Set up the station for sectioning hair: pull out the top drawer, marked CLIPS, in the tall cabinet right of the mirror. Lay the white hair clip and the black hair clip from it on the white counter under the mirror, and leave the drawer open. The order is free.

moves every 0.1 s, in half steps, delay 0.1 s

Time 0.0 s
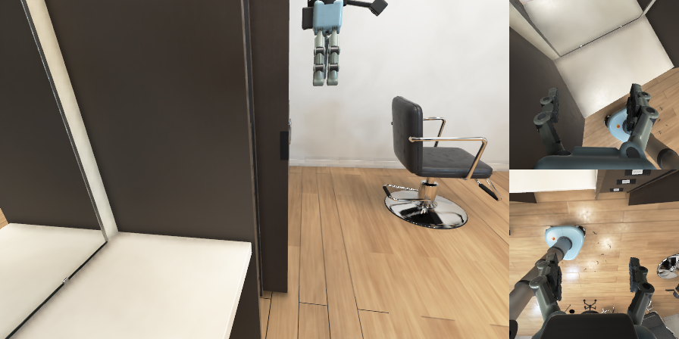C525 R532513398501600500516500599104e602444435 L424517261463585537565495576104e513508230

hold
R500506500 L500506500
R500520500e500522500 L500520500e500518500
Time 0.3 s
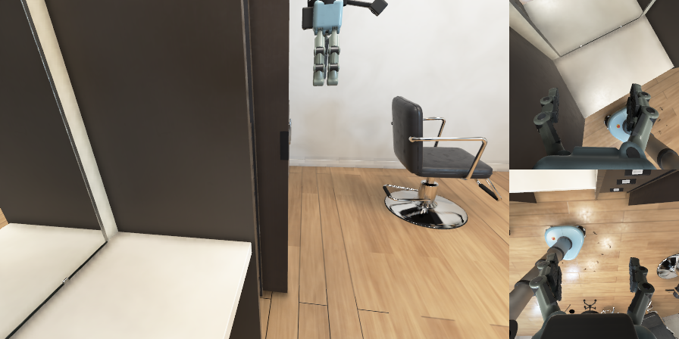C525 R532513398501600500516500599104e602444435 L424517261463585537565495576104e513508230

R500536500e503550501 L502536499e500536500
R502544499e503574501 L502546499e500548500
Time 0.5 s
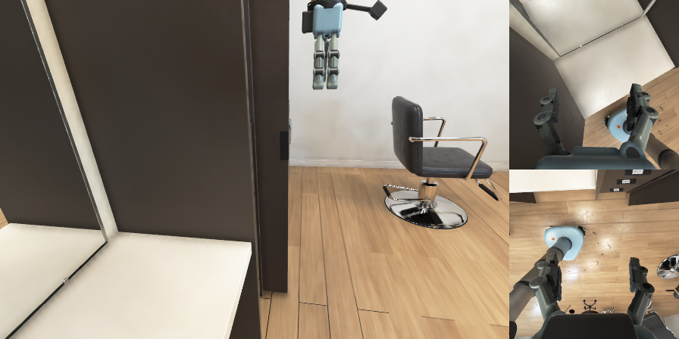C525 R532516398501600500517500599104e602444435 L424520261463585537565495576104e514509230

R500540500e503574501 L500540500e498544501
R502528499e503556501 L500528500e498534501
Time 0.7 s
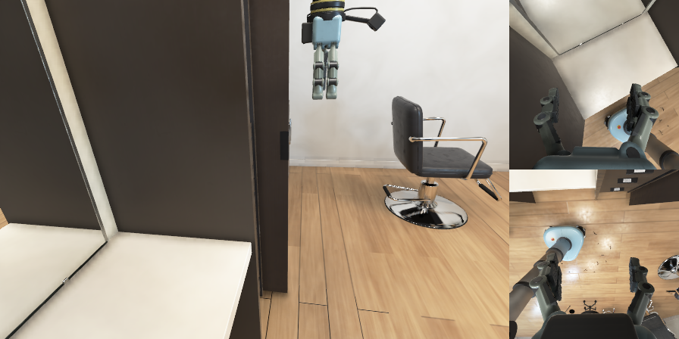C525 R532520399501600500517500599104e602452435 L424525261463585537565495576104e514514229

R502512499
hold
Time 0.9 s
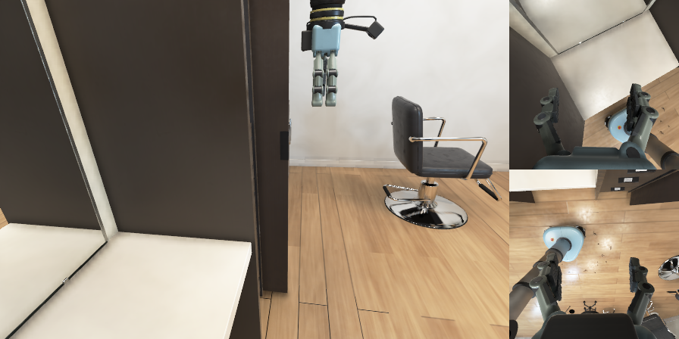C525 R532523398501600500517500599104e602459435 L424527261463585537565495576104e513518229

hold
hold
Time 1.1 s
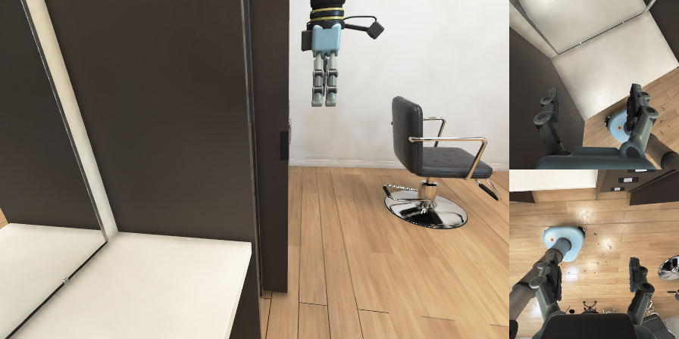C525 R532523398501600500517500599104e602459435 L424527261463585537565495576104e513518229

R500500500
E499500
E486497
E459491
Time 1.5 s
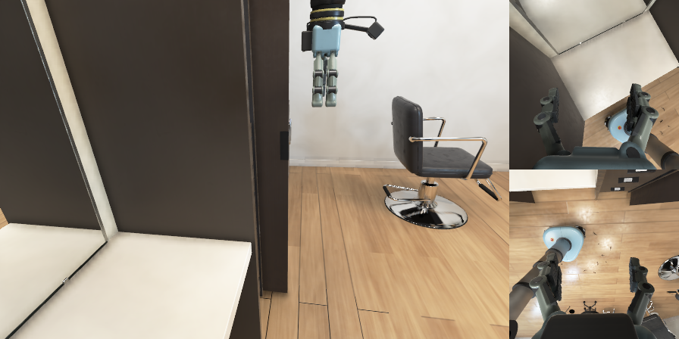C525 R532523398501600500517500599104e602459435 L424527261463585537565495576104e513518229

E428483
E406479
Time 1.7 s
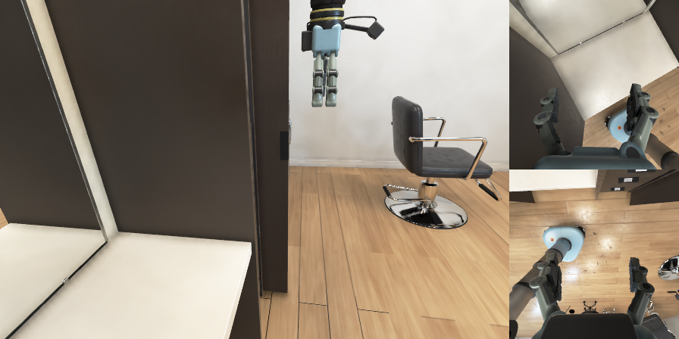C525 R532523398501600500517500599104e602459435 L424527261463585537565495576104e513518229

E406478
E428484
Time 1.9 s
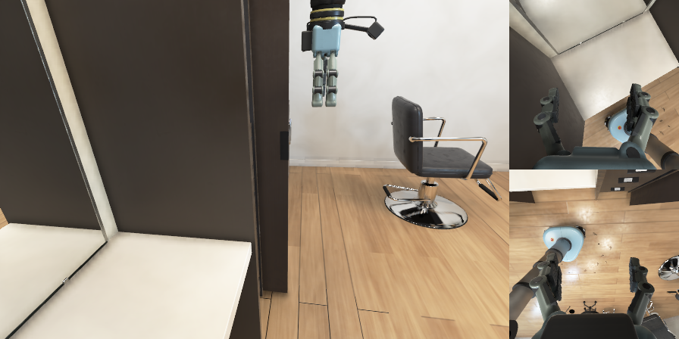C525 R532523398501600500517500599104e602459435 L424527261463585537565495576104e513518229

hold
hold
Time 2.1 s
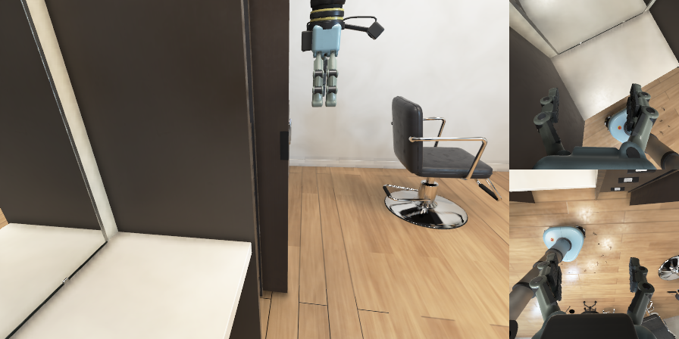C525 R532523398501600500517500599104e602459435 L424527261463585537565495576104e513518229

hold
hold
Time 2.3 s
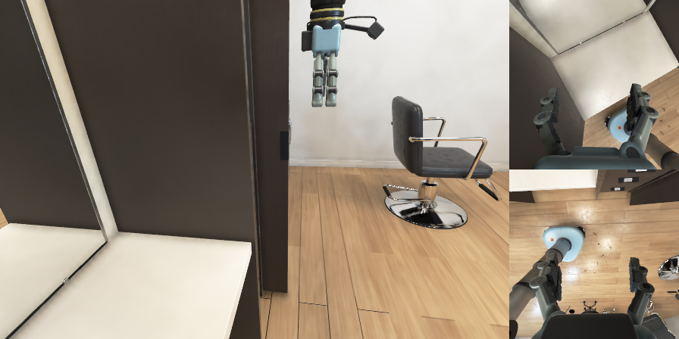C525 R532523398501600500517500599104e602459435 L424527261463585537565495576104e513518229

hold
hold
R500500500500502500460
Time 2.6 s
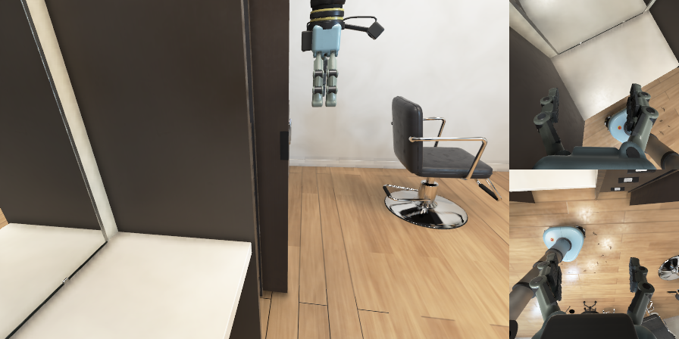C525 R532523398501600500517500599104e602459435 L424527261463585537565495576104e513518229

R501504503495508497460e500524500
R499508506488514493460
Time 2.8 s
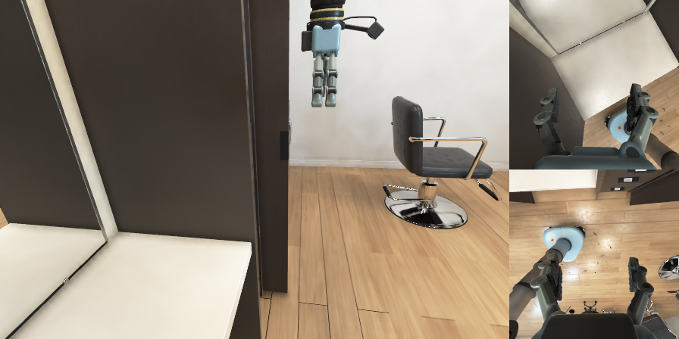C525 R532523398501600500518500598098e602459435 L424527261463585537565495576104e513518229

R498510508481520489460
R499512511479526488460e499510497
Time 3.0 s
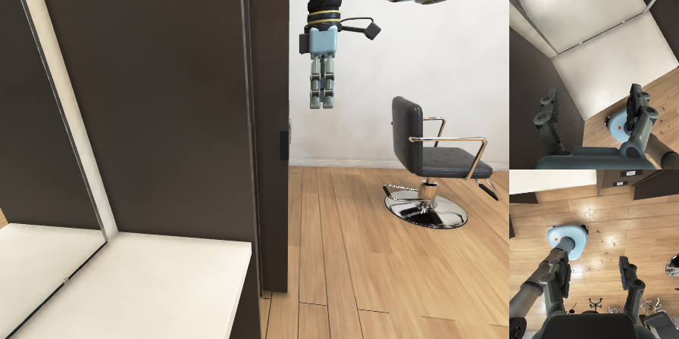C525 R532524399505600493525506597066e603464435 L424527261463585537565495576104e513518229

R500514509477528487500e501510498
R500512509476528486500
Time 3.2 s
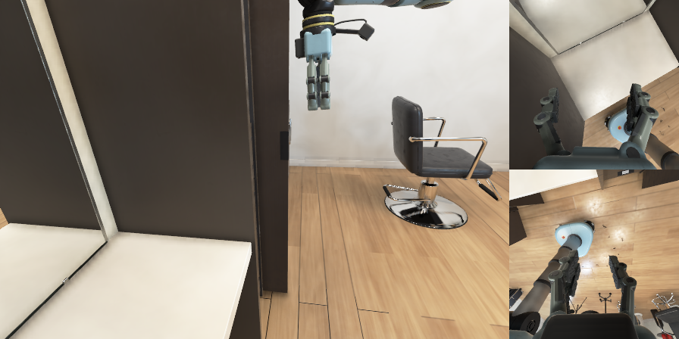C525 R532525400507599486533511594044e603465435 L424527261463585537565495576104e513518229

R497512505475528488500
R496512507475528488500
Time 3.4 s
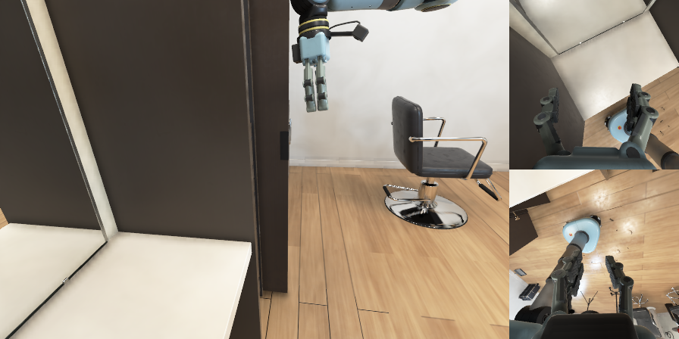C525 R532527401510597477543517589040e603466434 L424527261463585537565495576104e513518229

R498512508476528486500
R497510510476528486500
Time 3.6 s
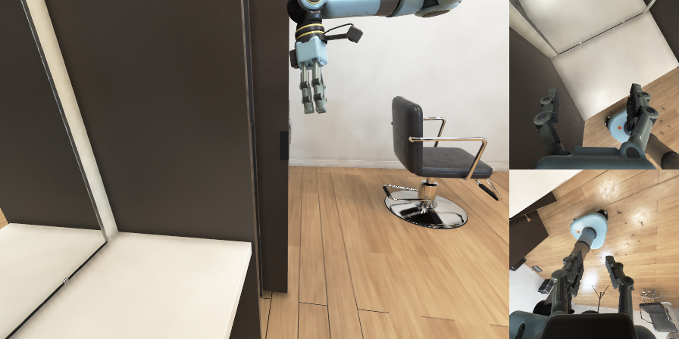C525 R531528402511594467552523582040e603469434 L424527261463585537565495576104e513518229

R497510510475528488500
R497512510475528488500
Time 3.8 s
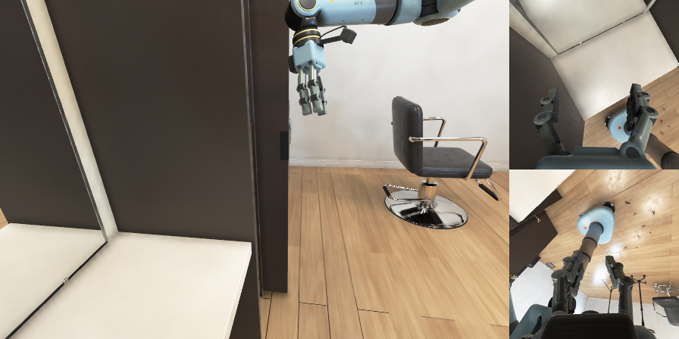C525 R531529403512590458561527574040e603474433 L424527261463585537565495576104e513518229

R497512510475528488500
R495510509473528487500
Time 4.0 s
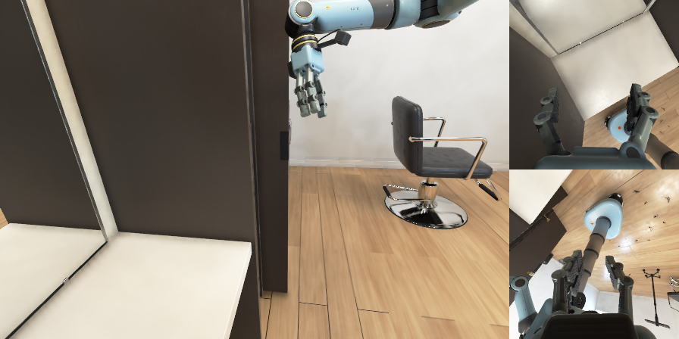C525 R530531404510584446571532563040e604477433 L424527261463585537565495576104e513518229

R496510511474528485500
R496510511476528486500
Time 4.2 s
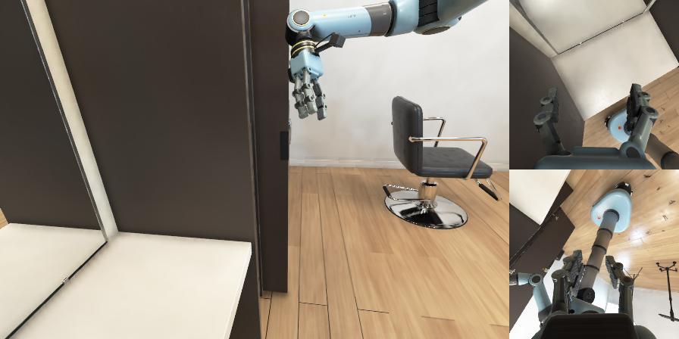C525 R530531405509579439577533555040e604478432 L424527261463585537565495576104e513518229

R498512512476528486500
R497512514475528488500
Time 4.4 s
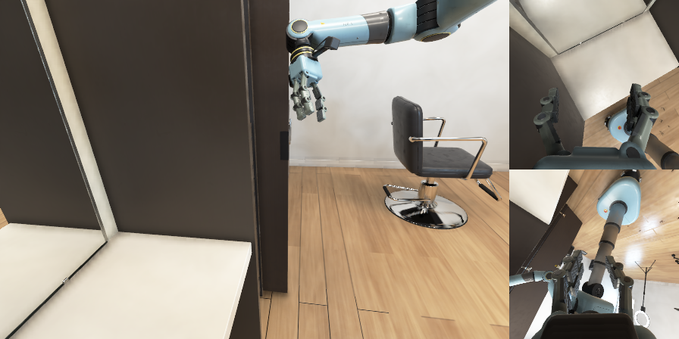C525 R529532406506573432583533544040e604482431 L424527261463585537565495576104e513518229

R497512514473528487500
R496510516476528486500
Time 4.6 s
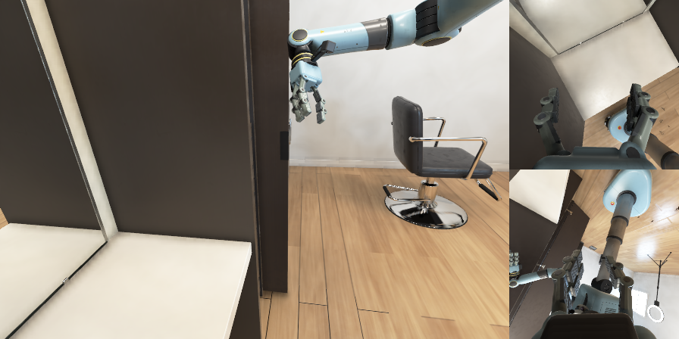C525 R529534408502566425589533532040e604485430 L424527261463585537565495576104e513518229

R494512515476528486500
R494512515476526486500
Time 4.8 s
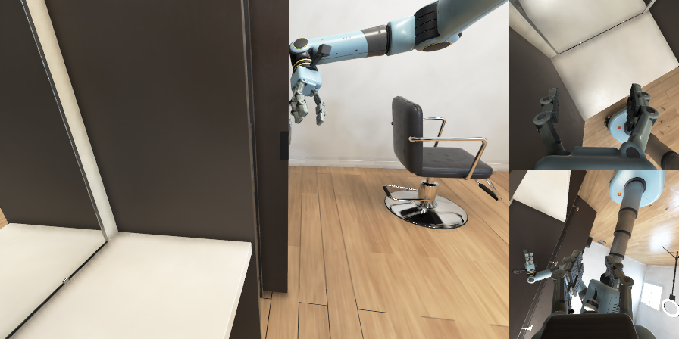C525 R529535410497559420593531520040e604488429 L424527261463585537565495576104e513518229

R494512515473526487500
R494510515473528487500
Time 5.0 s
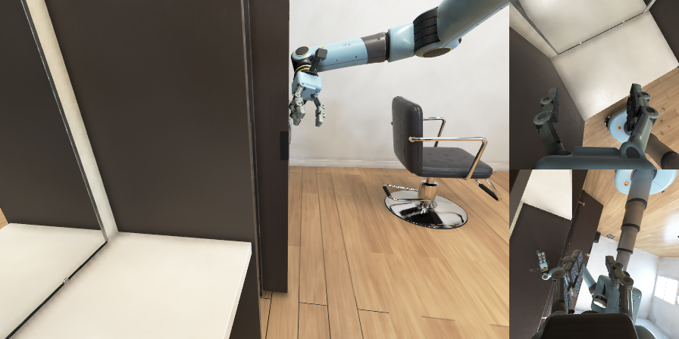C525 R528536411492552415596528508040e604491428 L424527261463585537565495576104e513518229

R493512517475528488500
R495512518476528486500
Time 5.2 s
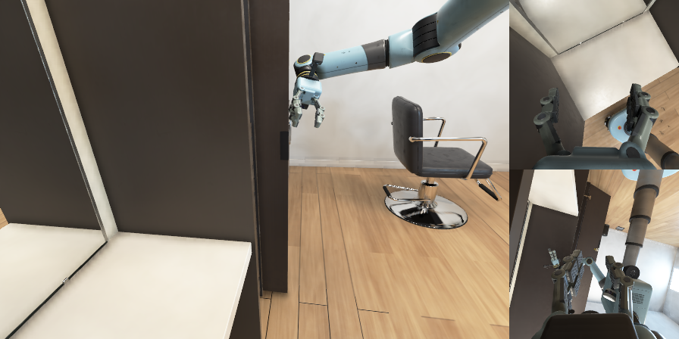C525 R527538413484542411597523493040e604495426 L424527261463585537565495576104e513518229

R492512518474526485500
R492512518473526487500
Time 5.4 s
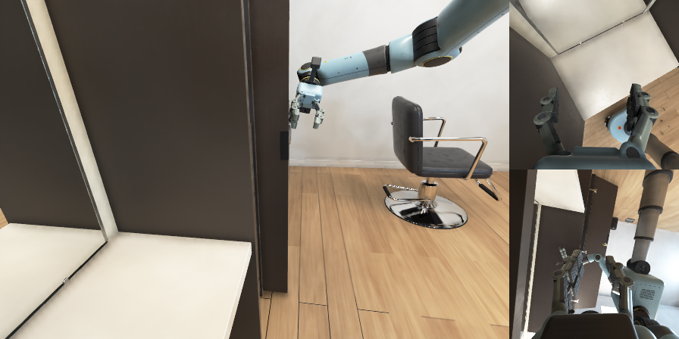C525 R527539415479537410597518485040e604496426 L424527261463585537565495576104e513518229

R489512519473528487500
R491512520473528487500
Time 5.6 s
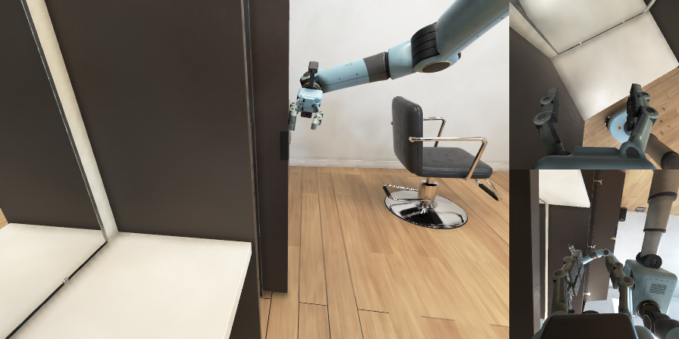C525 R526540417472529409596512474040e603499424 L424527261463585537565495576104e513518229

R491512520473526487500
R491512520473526487500
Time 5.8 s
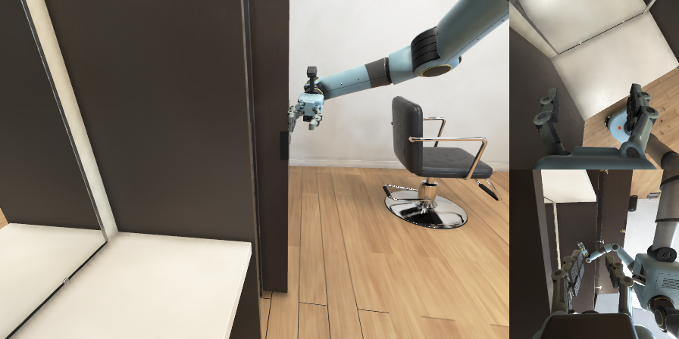C525 R525541419464522409593504464040e603502423 L424527261463585537565495576104e513518229

R488512521473526487500
R490512522473526487500
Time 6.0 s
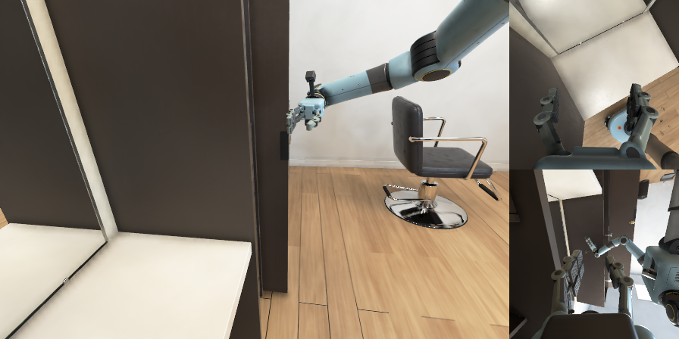C525 R524542421457515411590496456040e602504421 L424527261463585537565495576104e513518229

R489514524473526487500
R491516525473526487500
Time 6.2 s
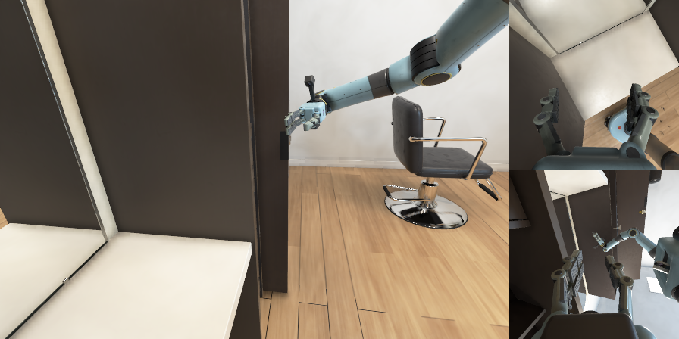C525 R523544423449509414585488449040e602506420 L424527261463585537565495576104e513518229

R490516526473526487500
R490516526471526486500
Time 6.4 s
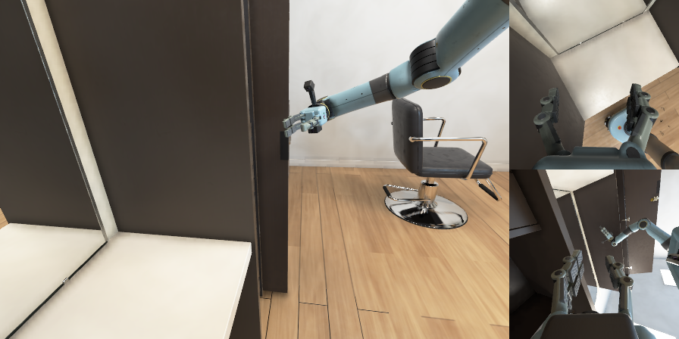C525 R522545426442503419579479443040e601508419 L424527261463585537565495576104e513518229

R489516528471526486500
R489518528473526487500
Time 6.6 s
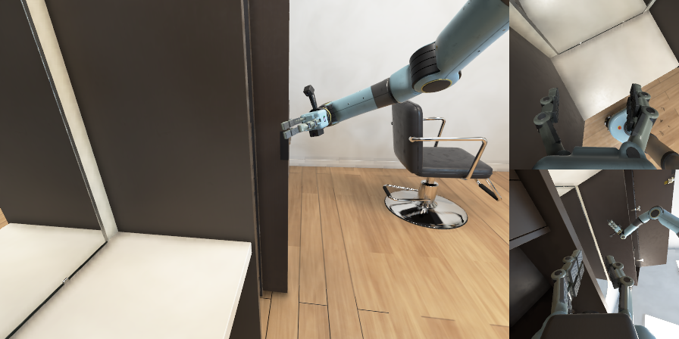C525 R521547429435498424573469439040e601510417 L424527261463585537565495576104e513518229

R490518529473526487500
R492520530470526488500
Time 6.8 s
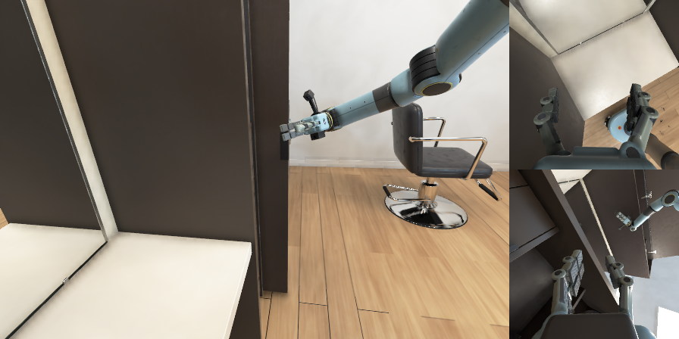C525 R519549432428494431565460436040e600512416 L424527261463585537565495576104e513518229

R491520532470526488500
R488522533470526488500
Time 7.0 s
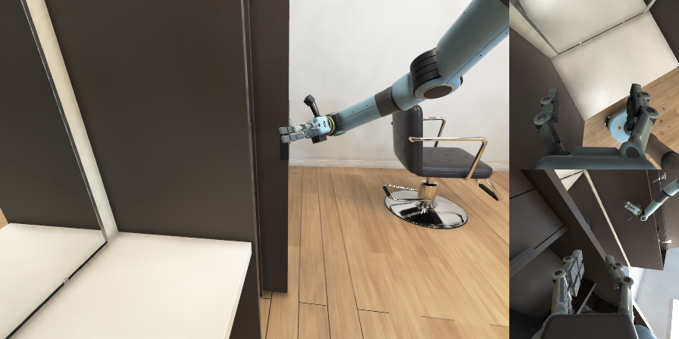C525 R519551435422491438557450435040e600513415 L424527261463585537565495576104e513518229

R488520533473526487500
R488522533472526489500
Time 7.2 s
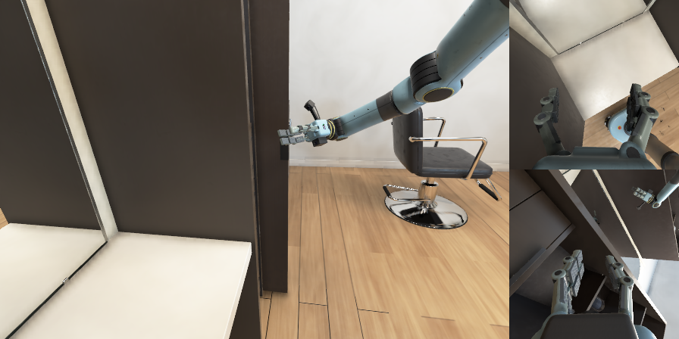C525 R517553438416488447549441436040e600515414 L424527261463585537565495576104e513518229

R488522534470526488500
R485522535470526488500
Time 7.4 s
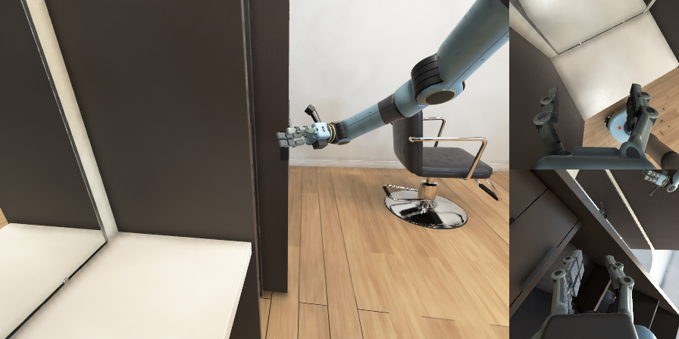C525 R516555442411487456541433438040e600516412 L424527261463585537565495576104e513518229

R483522534470524488500
R481522533469524489500
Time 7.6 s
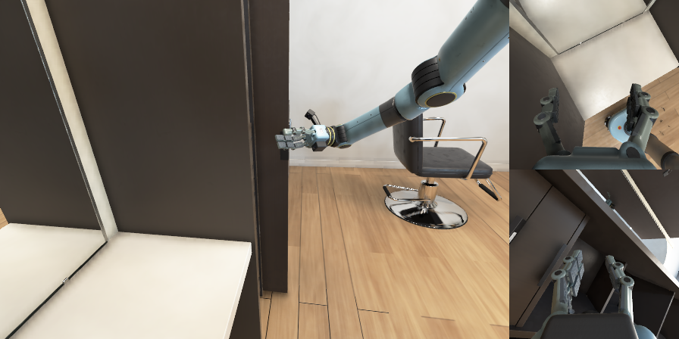C525 R515558445407487465533425442040e600517411 L424527261463585537565495576104e513518229

R479520534469524489500
R477518533469524489500
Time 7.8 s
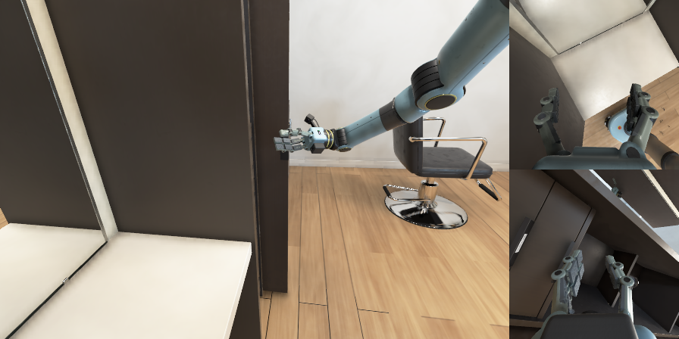C525 R513560449404486474525418448040e600519410 L424527261463585537565495576104e513518229

R473516531467524488500
R472516530467524488500
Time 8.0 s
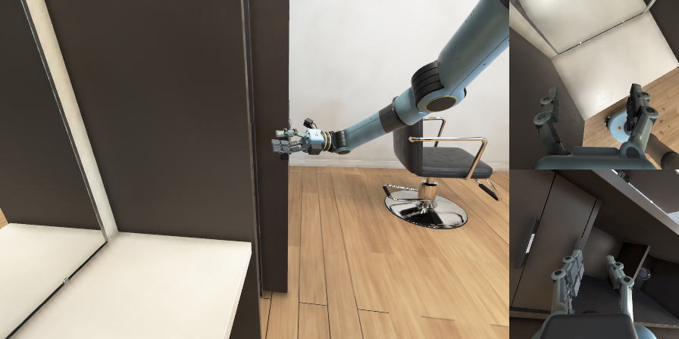C525 R509562453402488486517411458040e600520409 L424527261463585537565495576104e513518229

R468514528468522491500
R467512525468522491500
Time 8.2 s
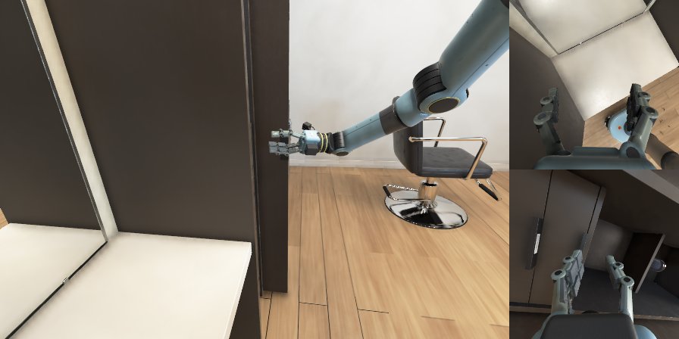C525 R507563455401490493512407465040e600520408 L424527261463585537565495576104e513518229

R464510523466522490500
R466510520466520490500
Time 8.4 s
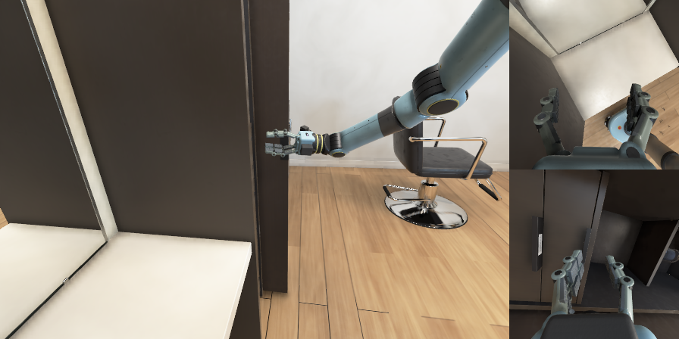C525 R504565458400492501507403475040e600521407 L424527261463585537565495576104e513518229

R468506516469518494500
R473504512473516494500
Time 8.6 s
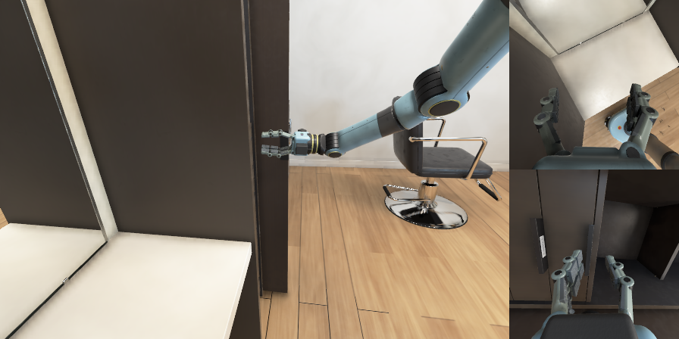C525 R500566460400496509503401486040e600522407 L424527261463585537565495576104e513518229

R484502505484510496500
hold
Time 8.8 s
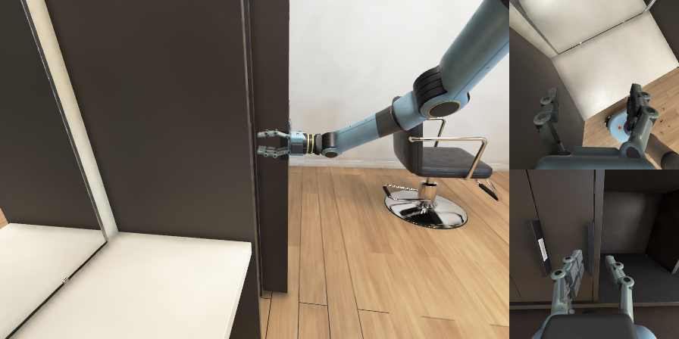C525 R498566461401498514501400495040e600522406 L424527261463585537565495576104e513518229

hold
R500498500
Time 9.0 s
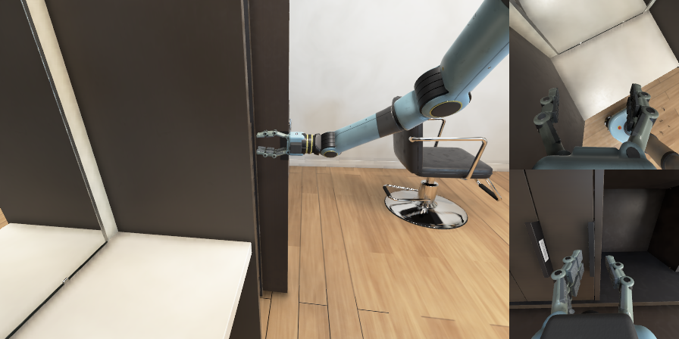C525 R497566461401499515500400496040e601522406 L424527261463585537565495576104e513518229

hold
R497498501497500501500
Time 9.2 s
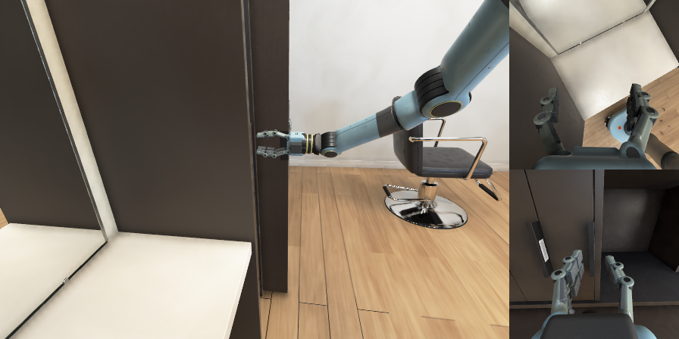C525 R497566461401499515500400496040e601522406 L424527261463585537565495576104e513518229

R495500502493504501500
R492502502492504498500
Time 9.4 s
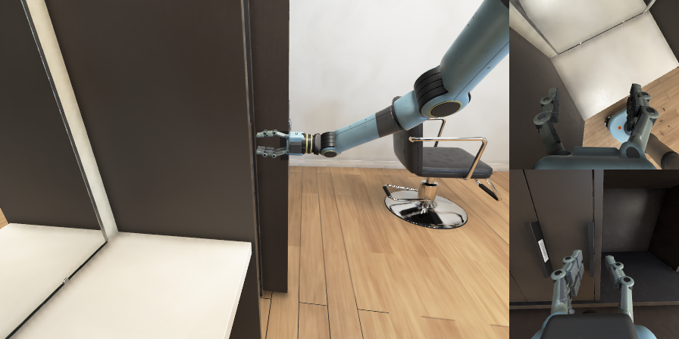C525 R497566461401499515501400497040e600522406 L424527261463585537565495576104e513518229

hold
hold
